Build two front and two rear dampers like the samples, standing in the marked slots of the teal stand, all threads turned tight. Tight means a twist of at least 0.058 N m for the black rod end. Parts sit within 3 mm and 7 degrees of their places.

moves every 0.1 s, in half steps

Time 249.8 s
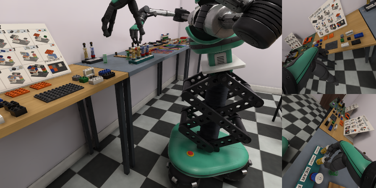C524 R498527529501600501450502413025t515527625i524567625m506567626r490540566l478539560e580485591 L487504390500600500599500487096t515512623i521394624m504394625r487393622l472396602e570499345

R500500503497386500500t500505500i500495500m500495500e419518466
R500500503497384500500t500506500
R500498503499402498500i500494500m500494500e421502452
R500498500499444498500t500505500i500494500m500494500
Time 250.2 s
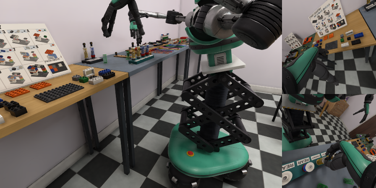C524 R498527530501600500526499403015t515532625i524562626m506562626r490540566l478539560e564488583 L487504390501600500599499487096t515512623i521394624m504394625r487393622l472396602e570500345

R502498499502482499500t500505500i500494500m500494500
R503500500t500505500i499494500m500494500
Rt500505500i499494500m500494500
Rt500501499i500494499m500499499
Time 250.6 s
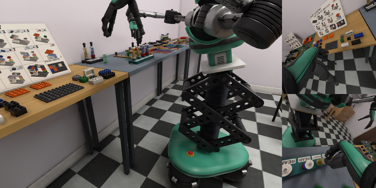C524 R498527530501600500534500406005t515536625i524556626m506556626r490540566l478539560e562487582 L487504390501600500599499487096t515512623i521394624m504394625r487393622l472396602e570500345

Rt500506498i500498499m500497498
Rt501512496i499497498m500495497r500501498l501500498
Rt501516495i498496498m500493497r500500497
Ri498494498l501500497
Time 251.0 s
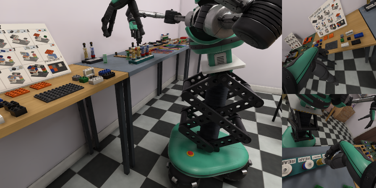C524 R498527530501600500533500406003t515537625i524555625m506556626r490541564l479539558e562487582 L487504390501600500599499487096t515512623i521394624m504394625r487393622l472396602e570500345

Rr500500497
R500500500500502500500r500500497l501500497
R500500500500526500500i499493497m499492496r500500497
R502500499501562502500
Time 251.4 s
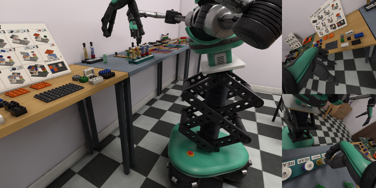C524 R498527530502600500521500402003t515537625i524554625m506556626r490540561l479539555e563487583 L487504390501600500599499487096t515512623i521394624m504394625r487393622l472396602e570500345

R502500499501588502500t502516494r500501497l500500498e573492543
R502500499501600502500l500500498
R500500497500604500500r500501497l500500498
R499500496500606500500m500491496l500501498e565480523
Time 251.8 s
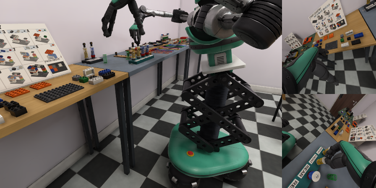C524 R498527529502600501452501412002t515538624i524554625m506556626r490541558l479539553e578486590 L487504390501600500599499487096t515512623i521394624m504394625r487393622l472396602e570500345

R499500496501604502500
R499500498501600502500r500501499l500501499
R499500498500600503500e516470498
R498500497501600502500
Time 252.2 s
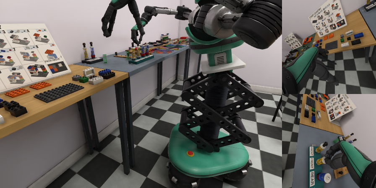C524 R497527529501600500409501458003t515538624i524554625m506556626r490542557l478541551e585480592 L487504390501600500599499487096t515512623i521394624m504394625r487393622l472396602e570500345

R498500497501600502500r499501499l500501499
R497500500500602500500e451460469
R496500501500604500500
R496500501503606500500e426450446
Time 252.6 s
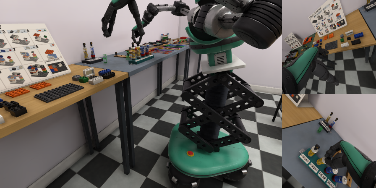C524 R497527529501600499408501538003t513538624i524553625m507557626r490542556l478542551e577473587 L487504390501600500599499487096t515512623i521394624m504394625r487393622l472396602e570500345

R502500499500478500500t505516495i498495498m499489495r500501500
hold
hold
hold
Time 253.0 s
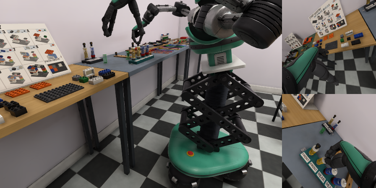C524 R497527529501600499402501520003t516538625i524555625m506556626r490543556l478542550e579474588 L487504391500600500599500487096t515512623i521394624m504394625r487393622l472396602e570500345

hold
R499500498502532499500
R498500501500564500500
R498500501500578500500e441468455
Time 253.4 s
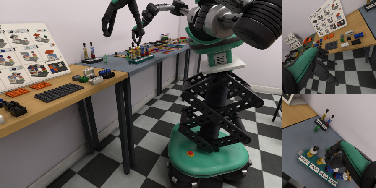C524 R497527529501600499412501547003t514538625i523554625m506557626r490543556l478542550e574472585 L487504390501600500599499487096t515512623i521394624m504394625r487393622l472396602e570500345

R497500500500580497500
R498500501500580497500
R498500501502574499500e447482450
R498500501502548499500
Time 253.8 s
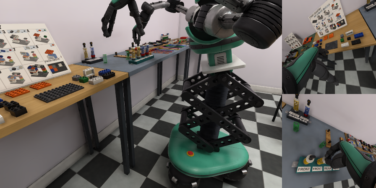C524 R496527529501600499448501585003t513538625i523553625m507558626r490543556l478542550e563467575 L487504390501600500599499487096t515512623i521394624m504394625r487393622l472396602e570499345

Rt507516494i499496499m499487494
R503500500500504500500t508516494m499488494
R503500500
hold
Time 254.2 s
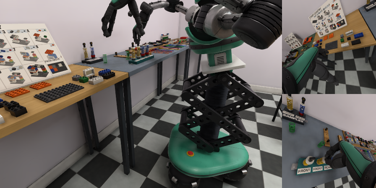C524 R496527529501600499451501587003t513537624i523553625m507558626r490543556l478542550e561466574 L487504390501600500599499487096t515512623i521394624m504394625r487393622l472396602e570500345

R500500500500498500500t506512496i500498499m499491496
R500500500500490500500t502504499i500499500m500497499
R502500499500480500500t500499500i500501500m500501500
R502500499500474500500t500499500i500501500m500501500
